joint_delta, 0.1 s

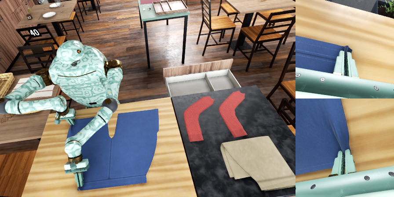R joints 119 31 -100 131 -116 96 -110, 400 -90 814, 0 0 -100, 0 -100 0, 5. L joints 103 1 -90 46 70 -70 76, 809 36 819, 67 1 -74, 1 -100 -1, 5. Torso joints 147. Base. Camera 1150 445 1780, -68 0 -74, 9 99 -9

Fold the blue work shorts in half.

R497500497499499499499498 L498496500491501503495497
